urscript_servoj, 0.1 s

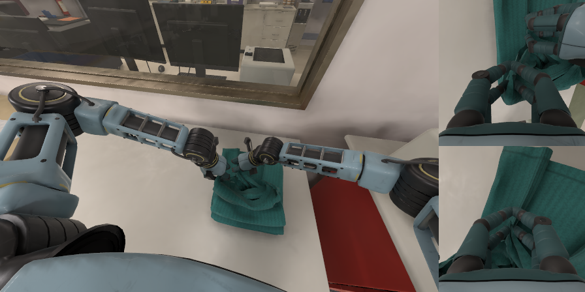R joints 82 24 -108 94 -104 42 -42, 482 33 104, 19 42 -89, 49 -82 -29, 0, tips 19 -3 131, 19 5 132, -19 7 130, -19 -10 130. L joints 99 46 -113 130 -109 62 4, 389 88 172, 22 -19 -96, 6 -98 21, 0, tips 19 3 131, 19 -5 132, -19 -9 130, -19 7 130. Torso joints 714. Base. Head 15 50. Camera 128 20 660, 62 17 -77, 26 -97 0
servoj([1.4377, 0.4232, -1.8819, 1.6476, -1.8129, 0.7391, -0.7359]) # right
rq_move(255) # right
set_thumb([0.019, -0.003, 0.131]) # right
set_index([0.019, 0.005, 0.132]) # right
set_middle([-0.019, 0.007, 0.130]) # right
set_ring([-0.019, -0.010, 0.130]) # right
servoj([1.7209, 0.8052, -1.9686, 2.2743, -1.9106, 1.0755, 0.0693]) # left
rq_move(255) # left
set_thumb([0.019, 0.003, 0.131]) # left
set_index([0.019, -0.005, 0.132]) # left
set_middle([-0.019, -0.009, 0.130]) # left
set_ring([-0.019, 0.007, 0.130]) # left
set_torso([0.714])
set_base([0.000, 0.000, 0.0000])
set_head([0.2624, 0.8727])

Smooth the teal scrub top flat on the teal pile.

servoj([1.4558, 0.4025, -1.8974, 1.6397, -1.8108, 0.7536, -0.7201]) # right
set_thumb([0.019, -0.007, 0.128]) # right
set_index([0.019, 0.003, 0.126]) # right
set_middle([-0.019, 0.005, 0.126]) # right
set_ring([-0.019, -0.005, 0.126]) # right
servoj([1.7487, 0.8014, -1.9832, 2.2776, -1.8934, 1.0673, 0.0721]) # left
set_thumb([0.019, -0.029, 0.107]) # left
set_index([0.019, 0.041, 0.087]) # left
set_middle([-0.019, 0.033, 0.093]) # left
set_ring([-0.019, -0.035, 0.092]) # left
set_torso([0.711])
set_head([0.2602, 0.8723])
